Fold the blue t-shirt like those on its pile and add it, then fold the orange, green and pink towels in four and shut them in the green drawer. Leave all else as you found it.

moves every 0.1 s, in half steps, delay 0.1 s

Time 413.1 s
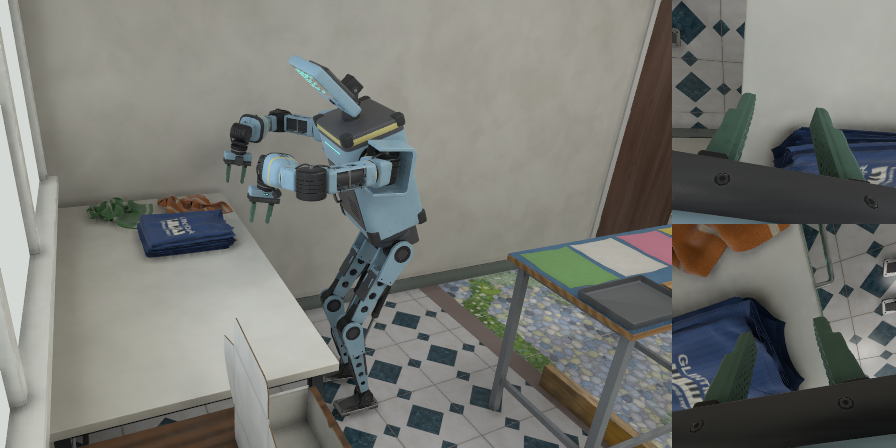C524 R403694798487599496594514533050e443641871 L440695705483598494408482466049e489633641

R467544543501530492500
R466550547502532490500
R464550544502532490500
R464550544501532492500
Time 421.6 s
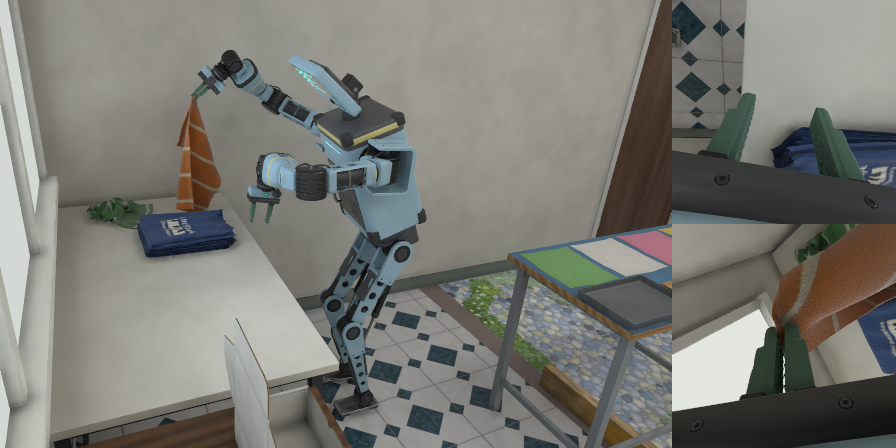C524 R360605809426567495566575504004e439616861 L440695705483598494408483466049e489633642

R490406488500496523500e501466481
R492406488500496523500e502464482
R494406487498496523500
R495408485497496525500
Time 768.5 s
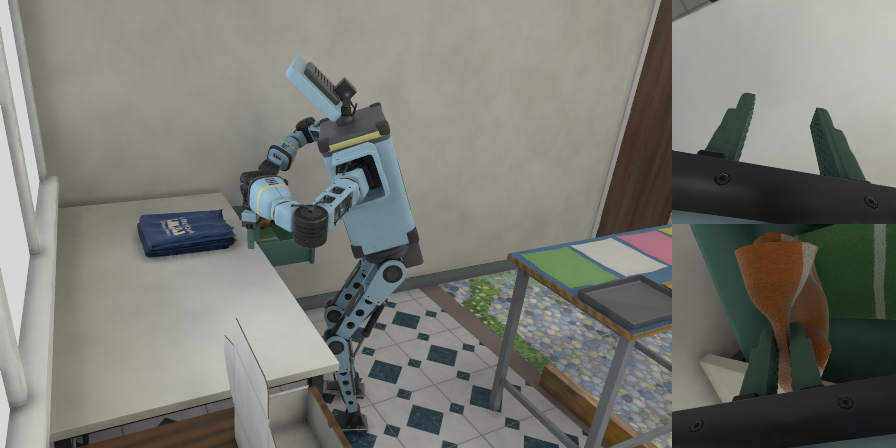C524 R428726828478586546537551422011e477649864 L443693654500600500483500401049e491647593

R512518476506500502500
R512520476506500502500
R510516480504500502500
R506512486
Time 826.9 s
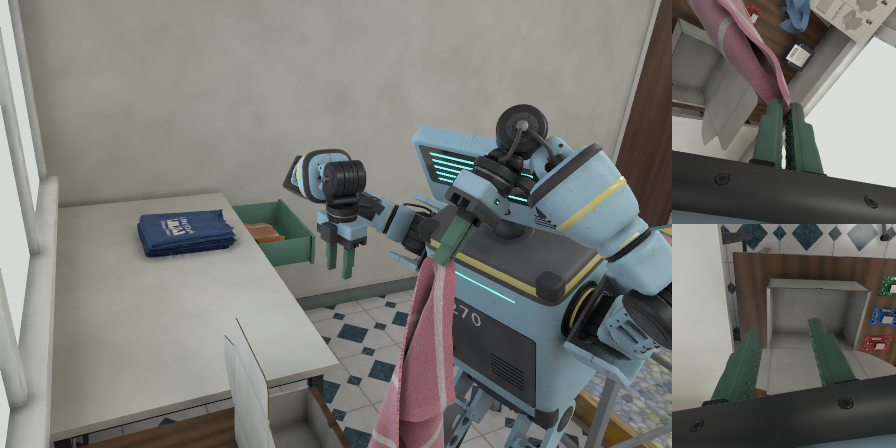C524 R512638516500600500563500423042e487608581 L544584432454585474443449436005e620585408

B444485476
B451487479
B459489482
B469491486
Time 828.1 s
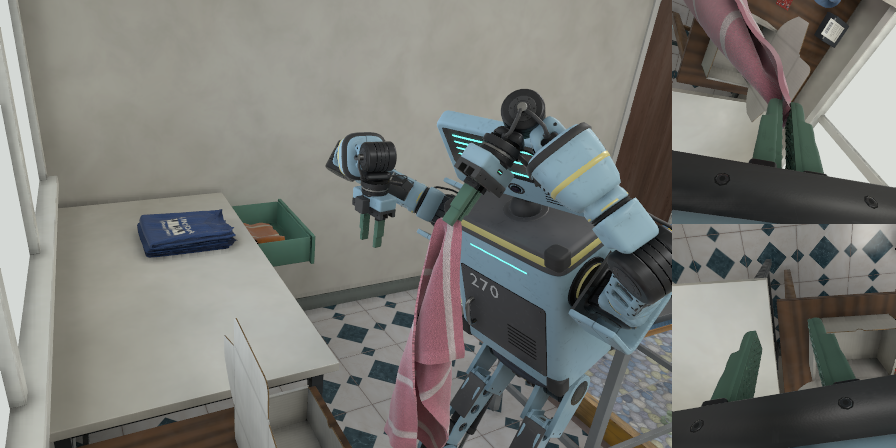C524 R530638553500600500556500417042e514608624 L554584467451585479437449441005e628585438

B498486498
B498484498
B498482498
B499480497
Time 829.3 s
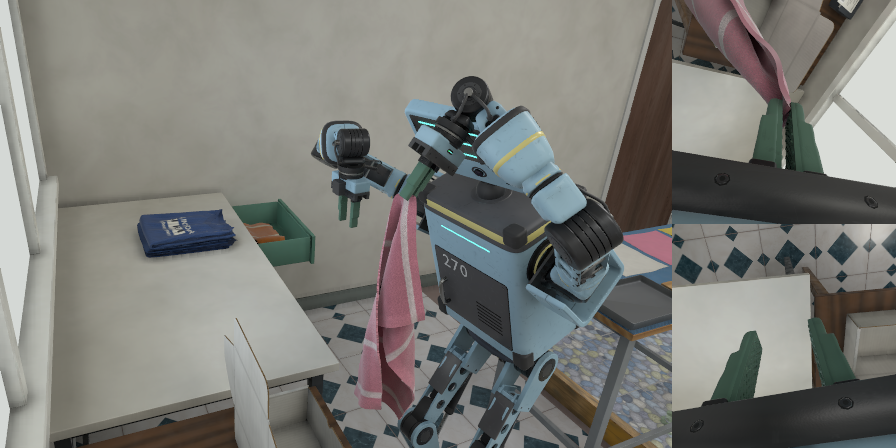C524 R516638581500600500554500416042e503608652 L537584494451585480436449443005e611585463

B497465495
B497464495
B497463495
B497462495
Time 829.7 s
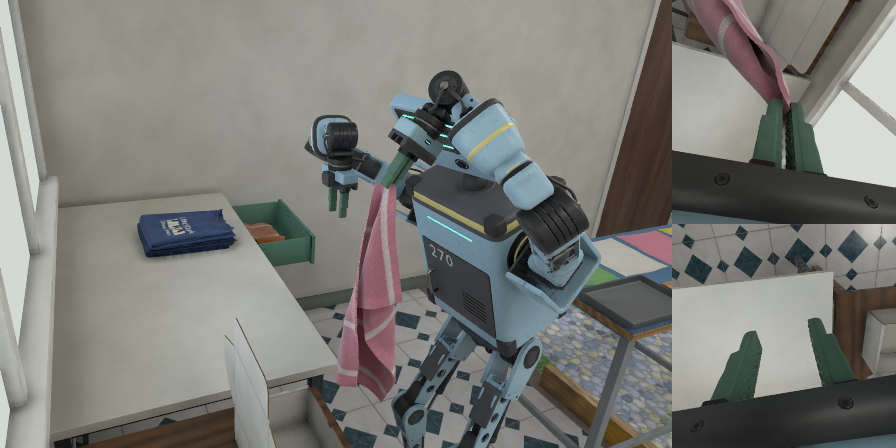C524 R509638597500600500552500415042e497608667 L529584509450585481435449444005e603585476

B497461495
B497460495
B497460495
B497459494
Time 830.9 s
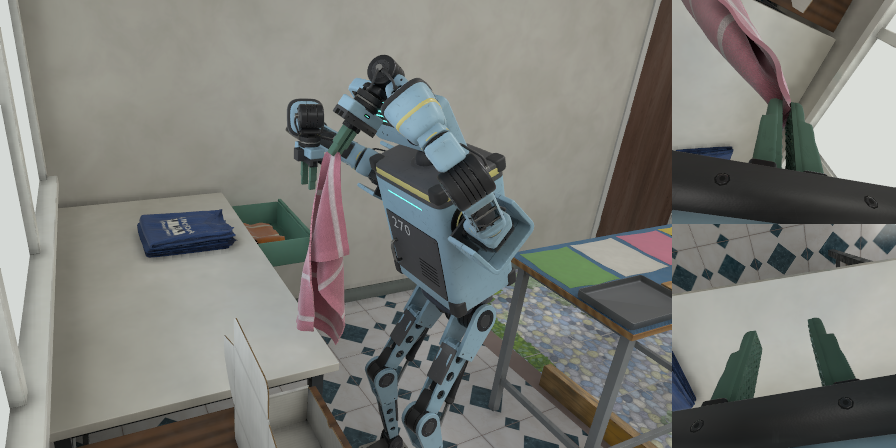C524 R486638649500600500548500412042e478608719 L502584560450585483432449447005e574585524

B497462495
B497463495
B497464495
B498465495
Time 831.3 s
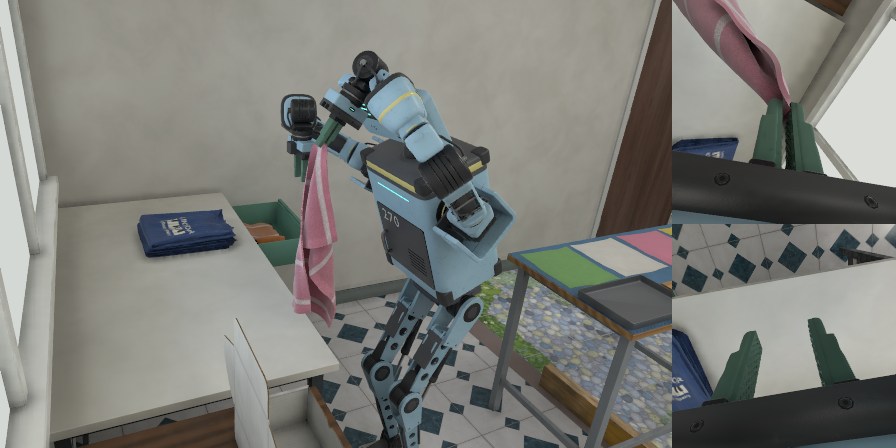C524 R480638665500600500547500412042e472608736 L494584577449585484431449448005e566585539

B498467496
B498468496
B498469496
B498471496
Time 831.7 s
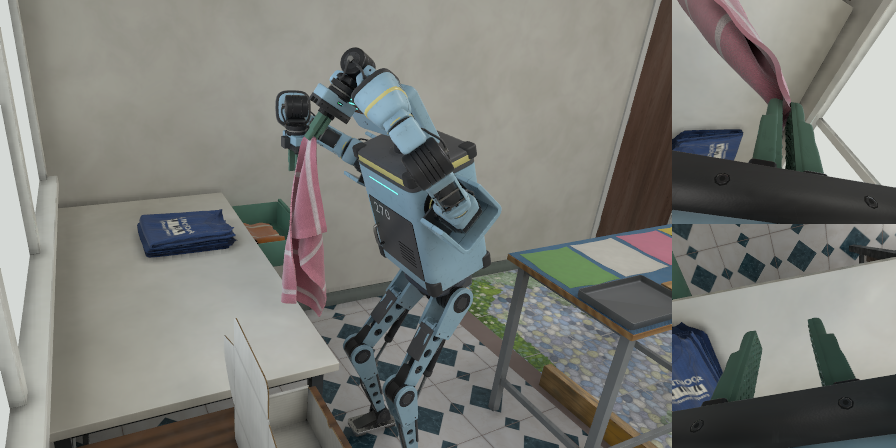C524 R474638680500600500546500411042e467608751 L488584591449585484431449449005e559585553

B498473496
B498474496
B498476497
B498478497
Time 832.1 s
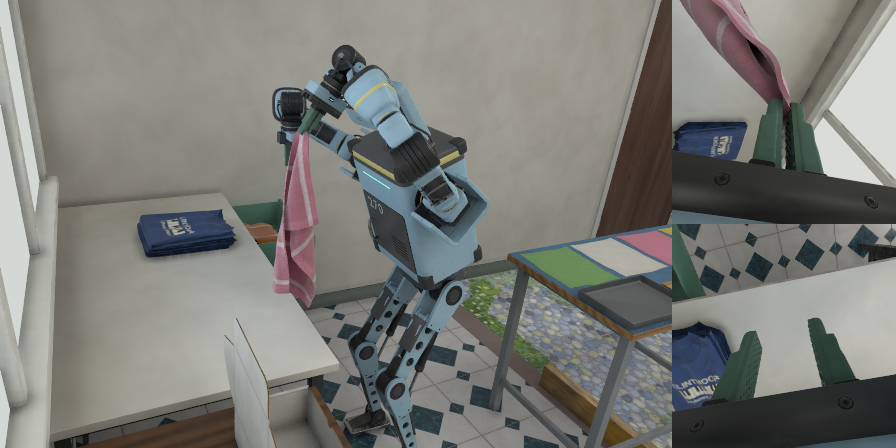C524 R470638692500600500545500411042e464608763 L482584603449585485430449450005e552585564

B498480497
B499482498
B499484498
B499486498
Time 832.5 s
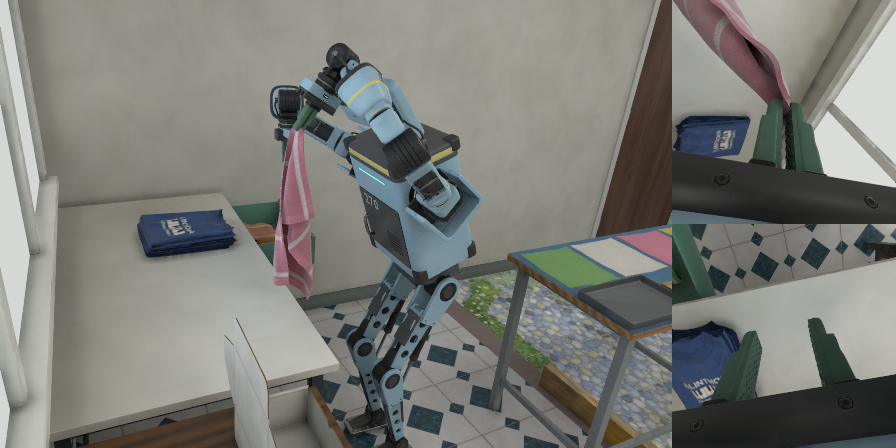C524 R467638700500600500544500410042e461608773 L479584611449585485430449450005e548585573

B499489499
B499491499
B500493499
B500496499
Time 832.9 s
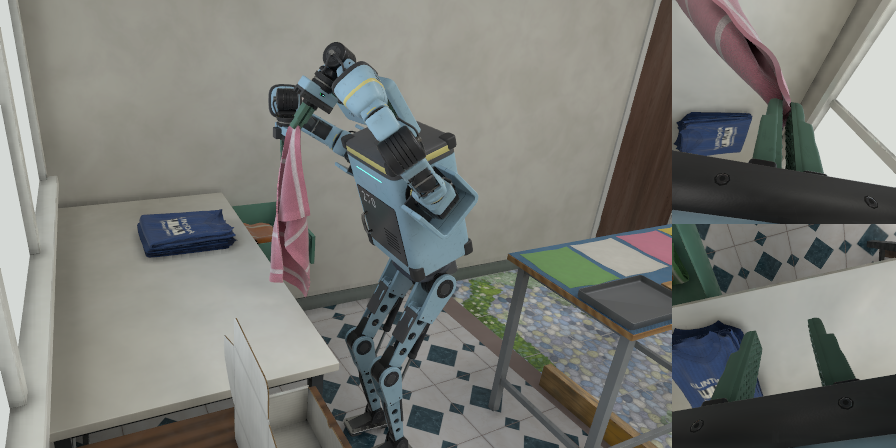C524 R465638705500600500544500410042e460608778 L477584616449585486430449451005e546585577

hold
hold
hold
hold
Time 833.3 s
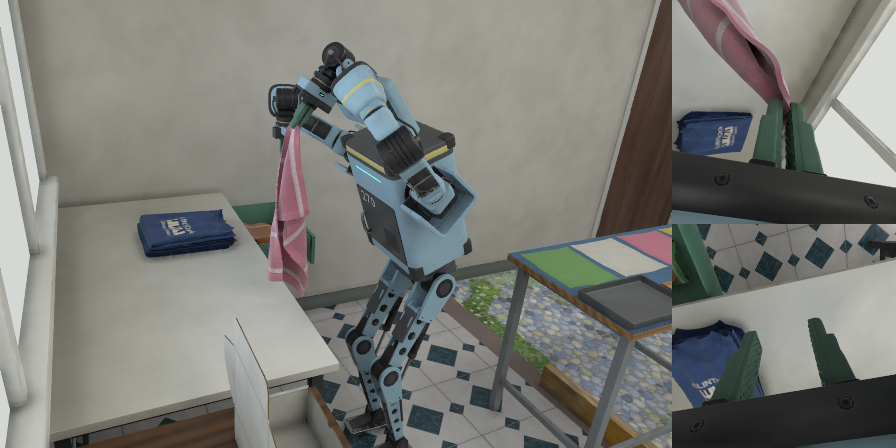C524 R465638706500600500544500410042e459608779 L476584617449585486430449451005e545585578

hold
hold
hold
hold
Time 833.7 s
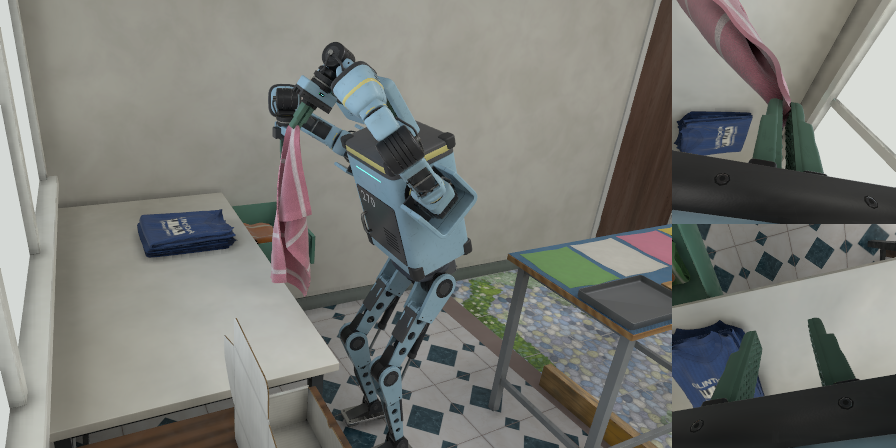C524 R465638706500600500544500410042e459608779 L476584617449585486430449451005e545585578

hold
E497499
E480491
E457480
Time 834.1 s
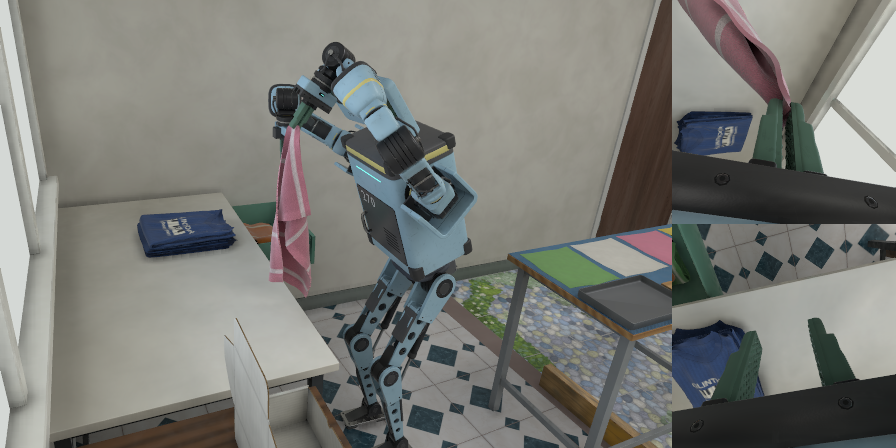C524 R465638706500600500544500410042e459608779 L476584617449585486430449451005e545585578

E440472
E444474
hold
hold
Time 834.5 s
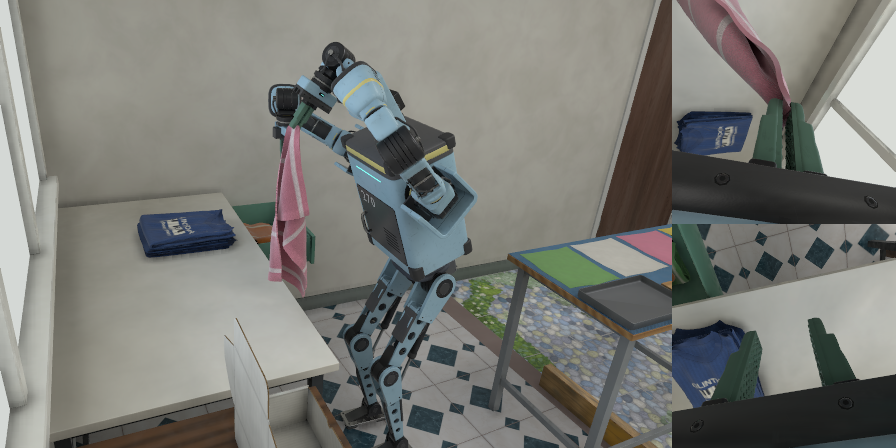C524 R465638706500600500544500410042e459608779 L476584617449585486430449451005e545585578

hold
hold
hold
hold
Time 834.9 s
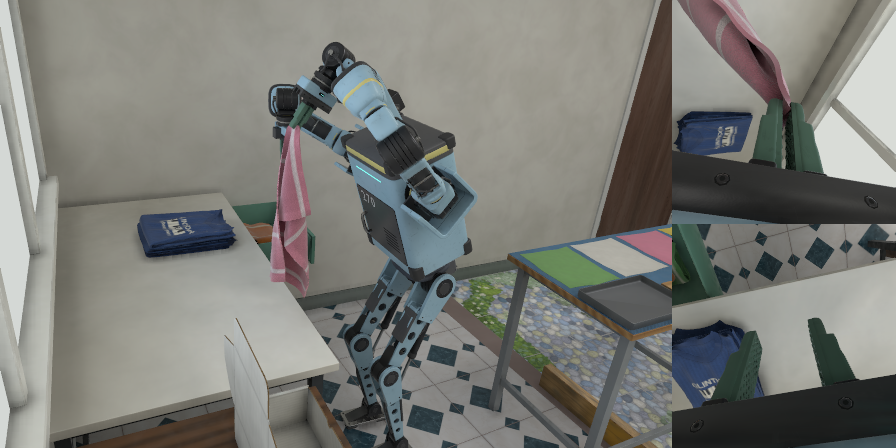C524 R465638706500600500544500410042e459608779 L476584617449585486430449451005e545585578

hold
hold
hold
hold
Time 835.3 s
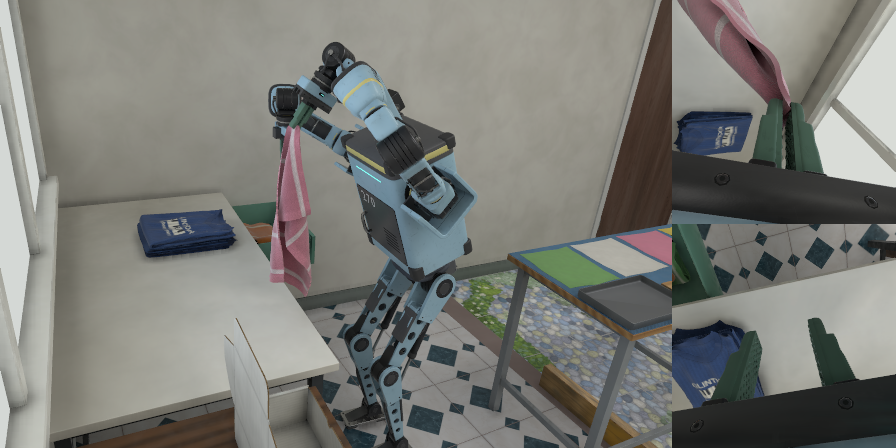C524 R465638706500600500544500410042e459608779 L476584617449585486430449451005e545585578

hold
hold
hold
hold
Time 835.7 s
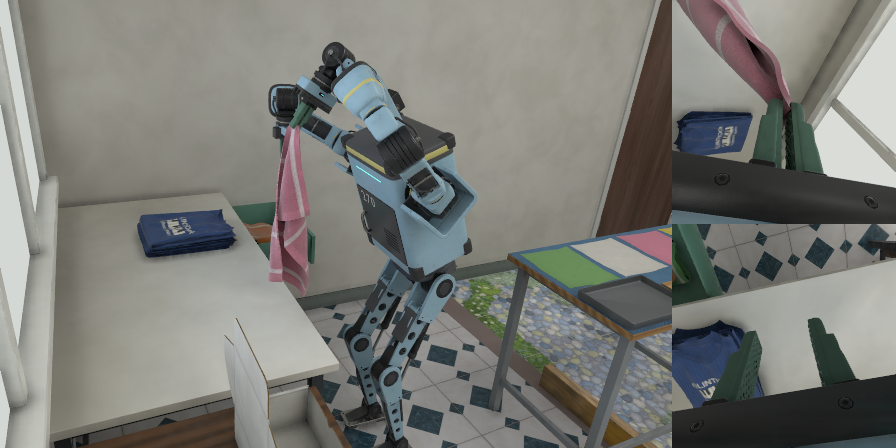C524 R465638706500600500544500410042e459608779 L476584617449585486430449451005e545585578

hold
hold
hold
hold
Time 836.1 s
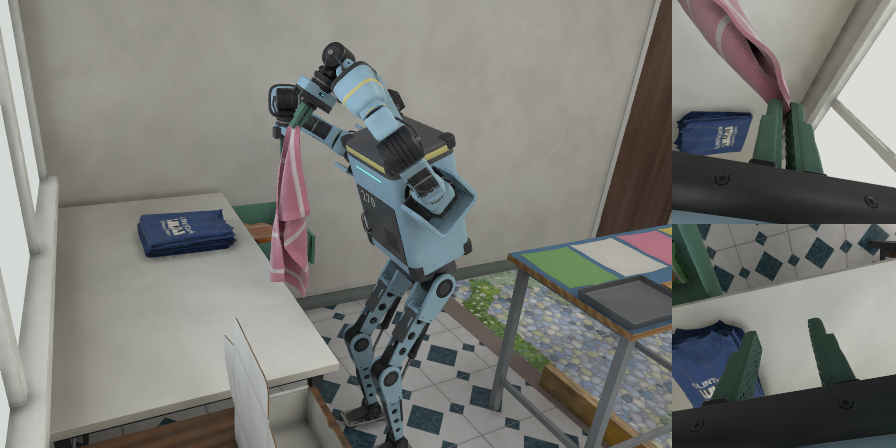C524 R465638706500600500544500410042e459608779 L476584617449585486430449451005e545585578

hold
hold
hold
hold
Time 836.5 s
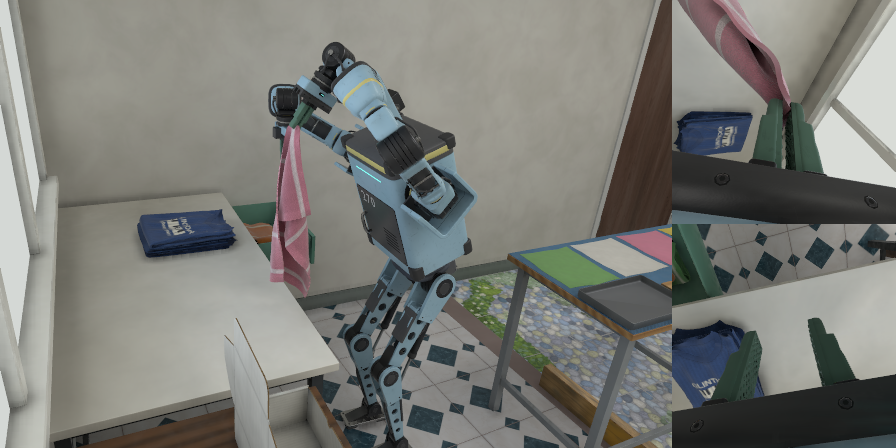C524 R465638706500600500544500410042e459608779 L476584617449585486430449451005e545585578

hold
hold
hold
hold
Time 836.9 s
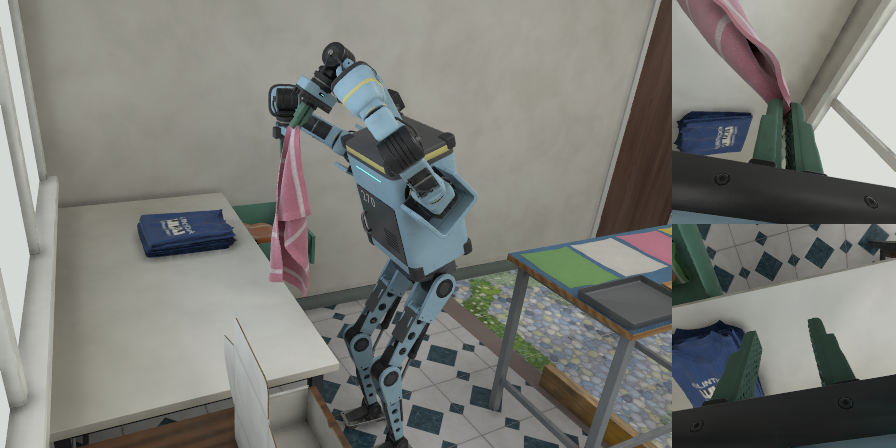C524 R465638706500600500544500410042e459608779 L476584617449585486430449451005e545585578

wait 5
L498500499496506498500
L496500500491512496500
L493500501486520493500
L491500500482524491500e499490511
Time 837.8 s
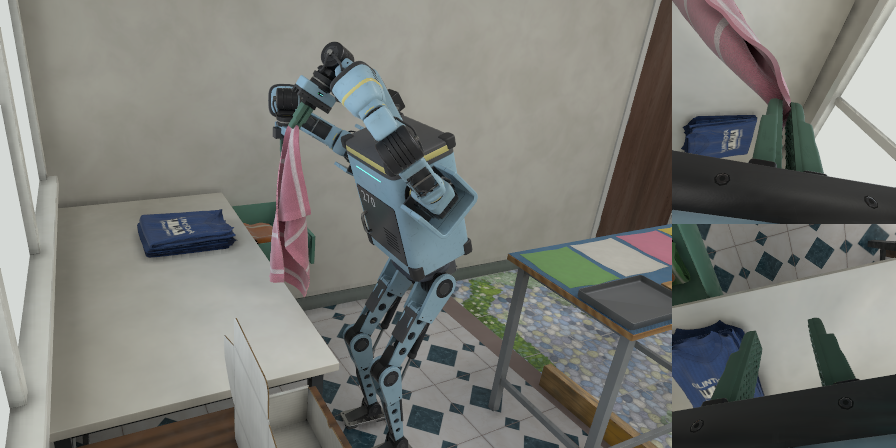C524 R465638706500600500544500410042e459608779 L476584617450585485426448457005e545585579

L490500498480526491500e508484511
L492500498479528492500e504486511
L491500500479528492500
L489500499480528491500
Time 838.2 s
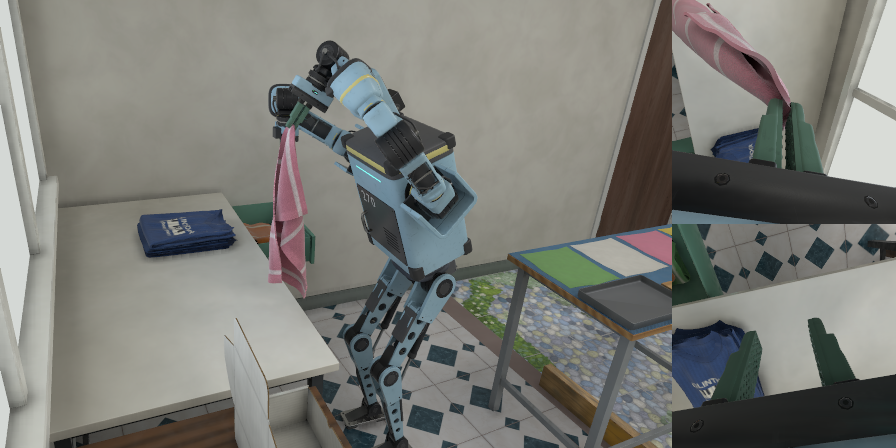C524 R465638706500600500544500410042e459608779 L474584616452586482416449481005e545583581

L489500499482528491500
L490500498482526491500
L492500498479526492500
L491500500479528492500
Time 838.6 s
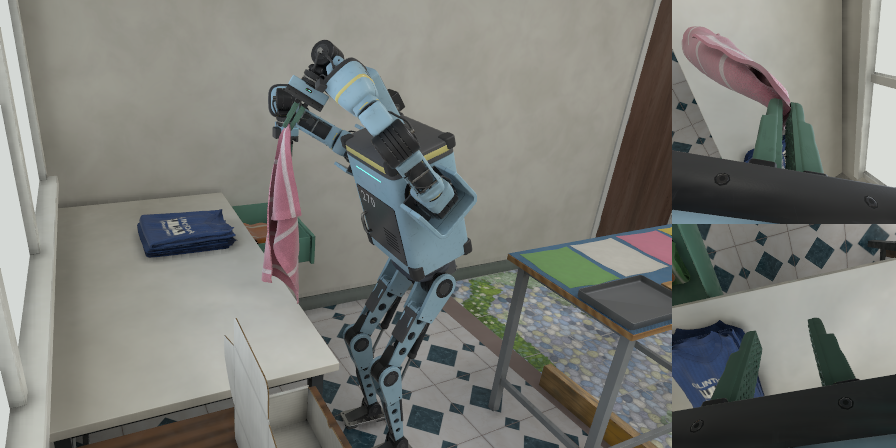C524 R465638706500600500544500410042e459608779 L471584616454586480411454505005e543583583

L491500500480528491500
L489500499480526491500
L489500499479526492500
L492500498481528493500
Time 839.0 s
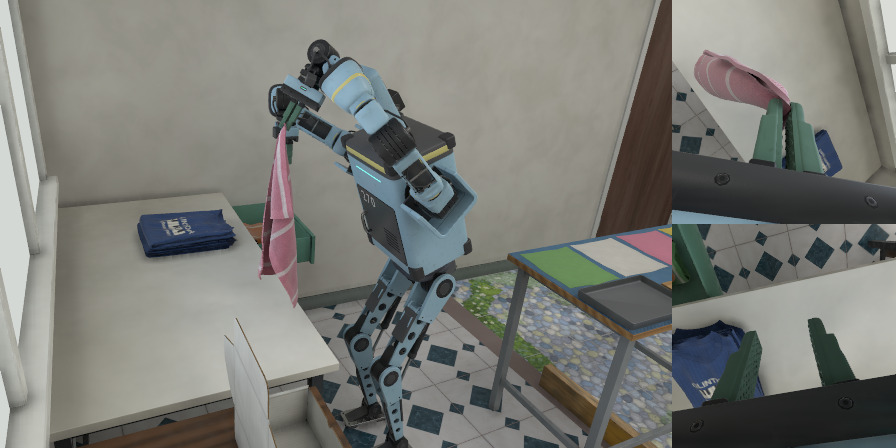C524 R465638706500600500544500410042e459608779 L469584616455586476412462530005e541582586

L492498498484530492500
L489498499484530492500
L488500501486530493500
L490500502486530491500e498498504
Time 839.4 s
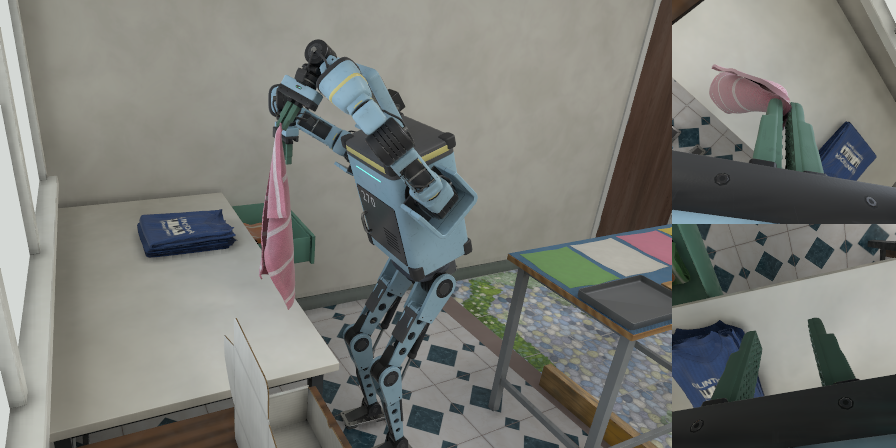C524 R465638706500600500544500410042e459608779 L467584616454586475420473553005e539582587

L490500502486530491500e499496506
L490500502486530493500
L488502501486530493500
L490498502486532493500
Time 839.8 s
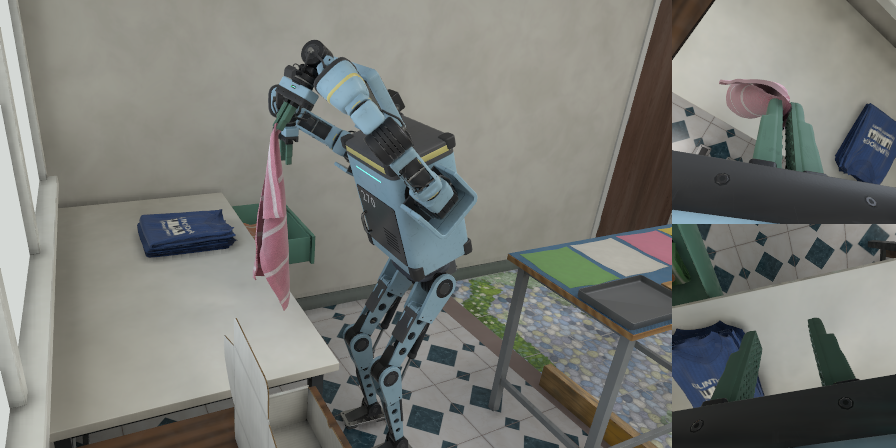C524 R465638706500600500544500410042e459608779 L465584616454586477433484572005e538582588

L490500502486532491500
L491500500486530491500
L491500500486530493500
L490500502486530493500
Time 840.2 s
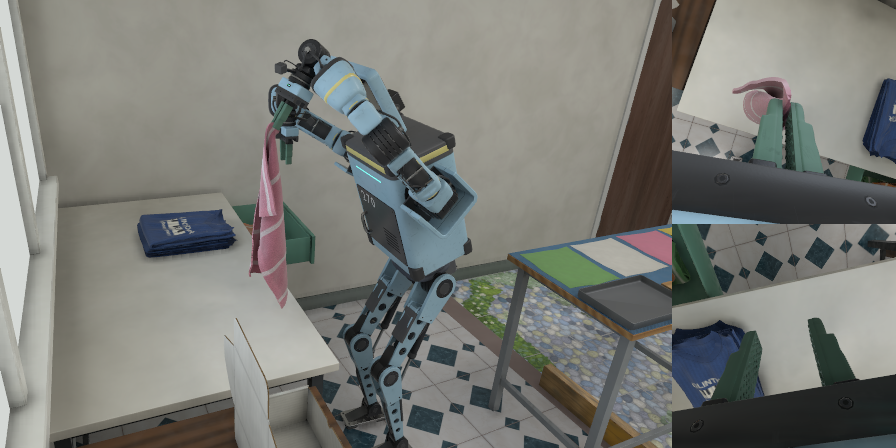C524 R465638706500600500544500410042e459608779 L463584616454586478451496587005e537583589

L493498501487524494500
L496498500491518496500
L497498501
hold
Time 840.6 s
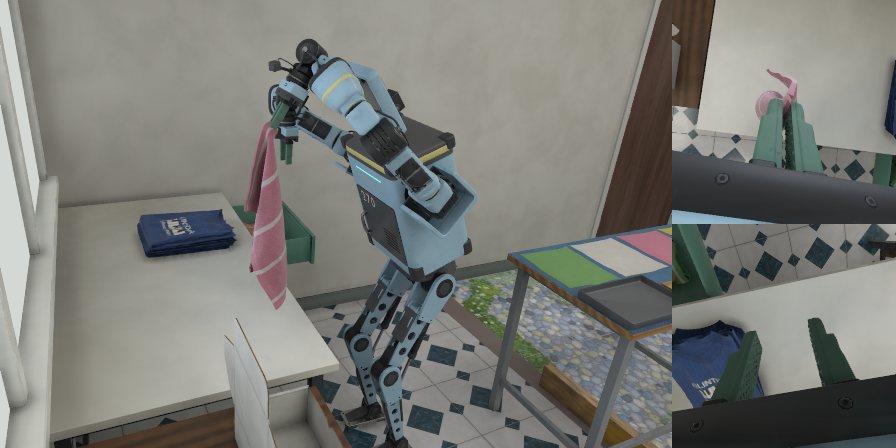C524 R465638706500600500544500410042e459608779 L462584617454586479466504594005e536583589

L500500500
hold
hold
hold
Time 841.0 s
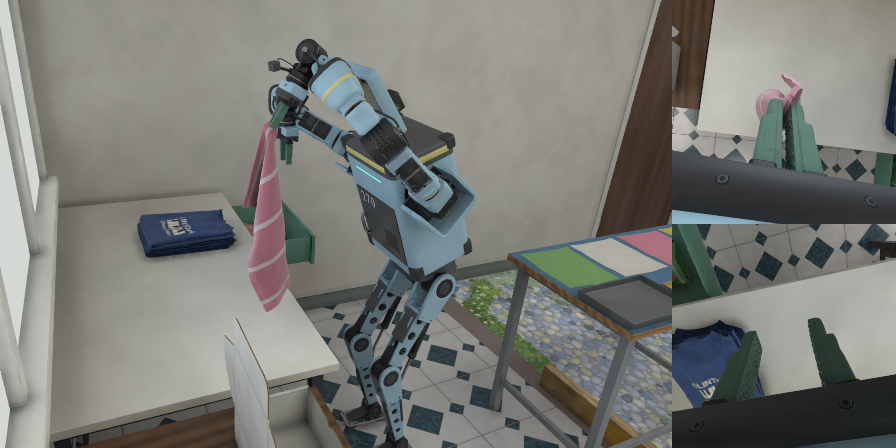C524 R465638706500600500544500410042e459608779 L461584617454586479466504594005e535583590

hold
hold
hold
hold
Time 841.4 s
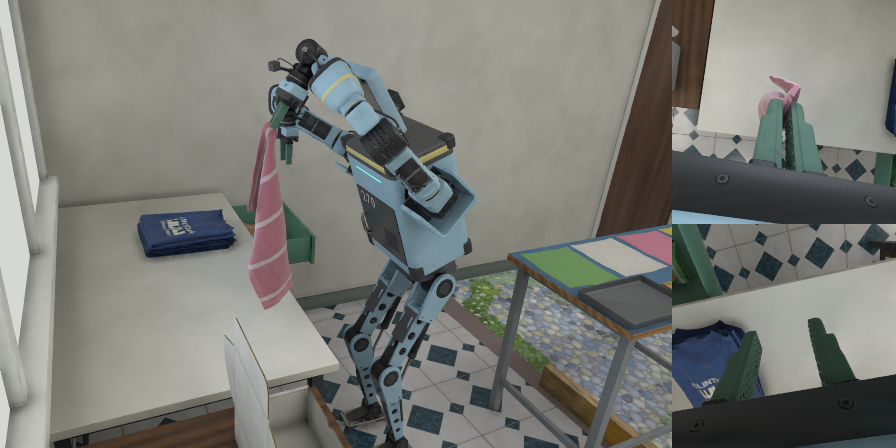C524 R465638706500600500544500410042e459608779 L461584617454586479465504594005e536583589

hold
hold
hold
hold
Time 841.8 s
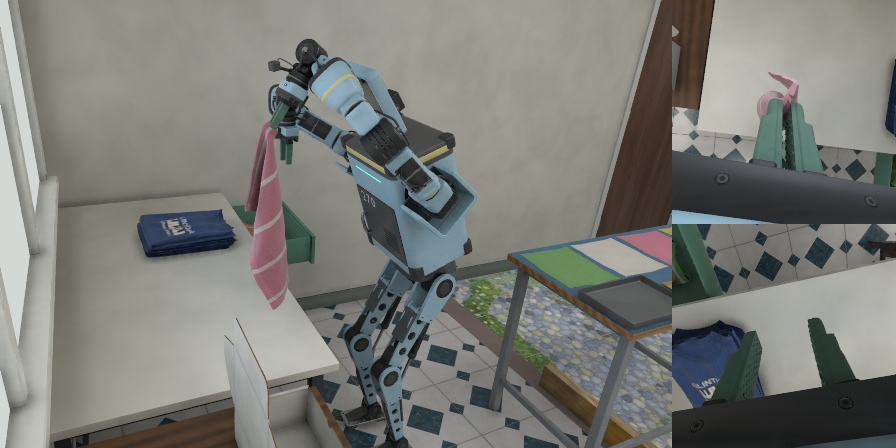C524 R465638706500600500544500410042e459608779 L461584617454586479465504594005e536583589

hold
hold
hold
hold
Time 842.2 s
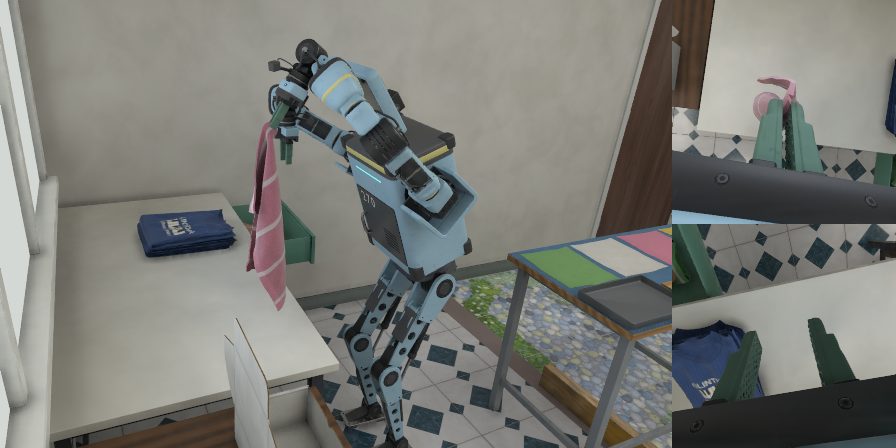C524 R465638706500600500544500410042e459608779 L461584617454586479465504594005e536583589

hold
hold
hold
hold
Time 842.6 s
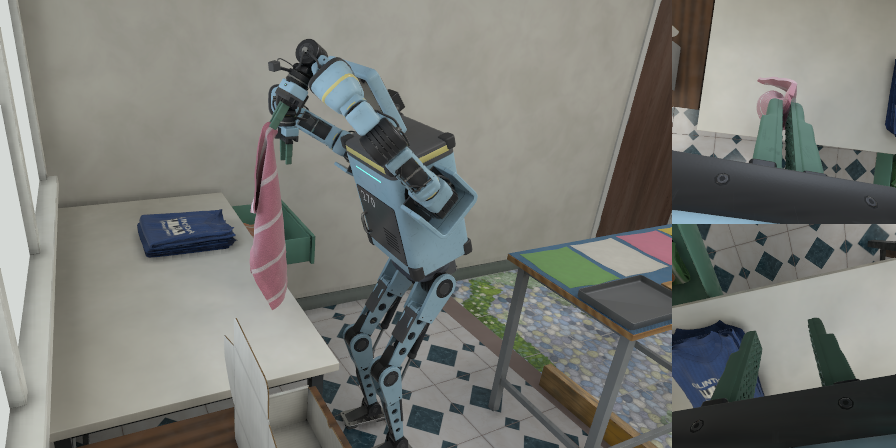C524 R465638706500600500544500410042e459608779 L461584617454586479465504594005e536583589

hold
hold
hold
hold
